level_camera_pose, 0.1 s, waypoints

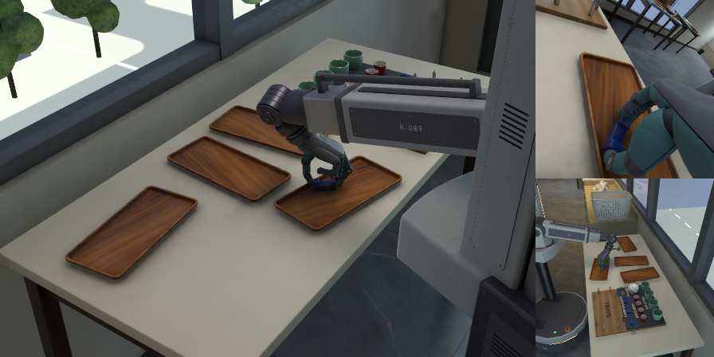R 119 902 1343, 0 100 0, 100 0 1, 49, tips 15 13 122, 24 76 123, 6 77 123, -8 32 78, -18 32 70. Base. Camera 1755, -1 56 83, 100 2 0
R530725586500600500600500501049t500500500i500500500m500500500r500500500l500500500 B500500500

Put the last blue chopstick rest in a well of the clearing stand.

R530725586500600500600500502044t500504500i500499500m500499500r500500499l501500500
